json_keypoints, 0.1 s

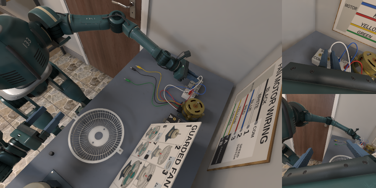R 364 -92 186, -10 99 -7, 90 12 41, 110. L 764 442 79, 88 22 -41, 25 -97 2, 11. Base. Camera 738 -115 687, -24 46 -86, 85 52 4
{"right": {"points": [376.2, -211.1, 194.5, 305.2, -99.9, 159.2, 422.5, -84.0, 213.0]}, "left": {"points": [658.0, 415.3, 129.0, 767.8, 427.1, 79.6, 760.1, 456.7, 79.0]}, "base": [0.0, 0.0, 0.000]}

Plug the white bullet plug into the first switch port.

{"right": {"points": [376.1, -211.2, 194.6, 305.1, -100.1, 159.3, 422.4, -84.2, 213.1]}, "left": {"points": [659.9, 410.9, 121.7, 768.5, 427.5, 72.3, 763.3, 447.2, 71.9]}, "base": [-0.1, 0.0, 0.000]}
